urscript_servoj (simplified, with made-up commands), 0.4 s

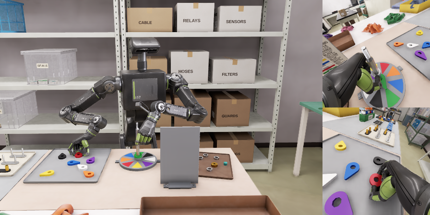R joints -10 57 -16 132 9 -114 146, 310 -423 1, 36 -11 -93, -27 -96 1, 23, tips 17 20 107, 17 72 107, 6 44 66, -10 41 60, -21 39 54. L joints 58 14 -66 102 44 -70 59, 452 -114 103, -15 -35 -93, -91 42 -1, 12, tips 17 -28 106, 18 -66 109, 6 -45 62, -10 -43 56, -22 -41 51. Torso joints 391. Base. Camera 1701 -311 642, -93 24 -26, 25 97 0
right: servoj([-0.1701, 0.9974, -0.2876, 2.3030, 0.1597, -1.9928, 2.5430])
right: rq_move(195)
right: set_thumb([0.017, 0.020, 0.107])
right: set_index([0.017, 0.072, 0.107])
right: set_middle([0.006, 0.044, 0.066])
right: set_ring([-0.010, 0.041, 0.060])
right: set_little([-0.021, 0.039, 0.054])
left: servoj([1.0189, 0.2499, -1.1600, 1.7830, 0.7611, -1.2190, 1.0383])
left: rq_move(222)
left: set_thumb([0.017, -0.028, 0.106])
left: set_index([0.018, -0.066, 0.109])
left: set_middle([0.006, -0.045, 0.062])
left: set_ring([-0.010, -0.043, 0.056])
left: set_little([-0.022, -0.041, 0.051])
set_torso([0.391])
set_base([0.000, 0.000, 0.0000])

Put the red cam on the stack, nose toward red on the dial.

right: servoj([-0.1742, 0.9933, -0.2948, 2.2977, 0.1514, -1.9836, 2.5484])
right: rq_move(233)
right: set_thumb([0.016, 0.030, 0.104])
right: set_index([0.018, 0.064, 0.105])
right: set_middle([0.006, 0.045, 0.062])
right: set_ring([-0.010, 0.043, 0.056])
right: set_little([-0.021, 0.040, 0.052])
left: servoj([0.9366, 0.2652, -1.2174, 1.7352, 0.6857, -1.1077, 1.0241])
left: rq_move(255)
left: set_thumb([0.017, -0.034, 0.103])
left: set_index([0.019, -0.056, 0.104])
left: set_middle([0.006, -0.044, 0.063])
left: set_ring([-0.011, -0.042, 0.056])
left: set_little([-0.021, -0.041, 0.051])
set_torso([0.392])
set_base([0.000, 0.000, 0.0001])
